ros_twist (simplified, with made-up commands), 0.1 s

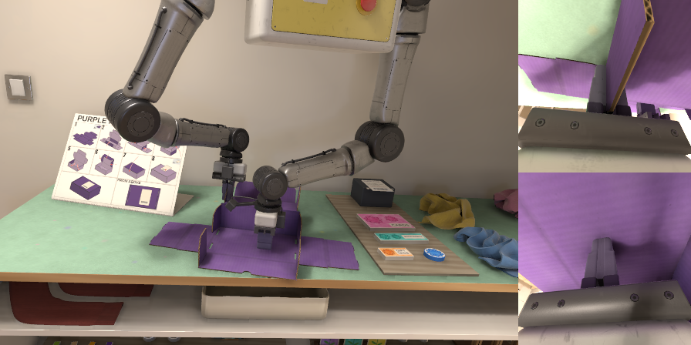R 8 78 15, 0 0 -100, 94 -35 0, 0. L 196 152 81, -19 9 -98, -35 -94 -2, 3. Base. Camera -794 321 466, 93 -25 -29, -24 -97 7

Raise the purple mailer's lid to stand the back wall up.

right_twist: {linear: {x: 0.000, y: 0.000, z: 0.000}, angular: {x: 0.00, y: 0.00, z: 0.00}}
right_gripper: {position: 0.000}
left_twist: {linear: {x: -0.031, y: 0.012, z: 0.057}, angular: {x: -0.56, y: -1.54, z: 0.02}}
left_gripper: {position: 0.000}
cmd_vel: {linear: {x: 0.000, y: 0.000}, angular: {z: 0.00}}
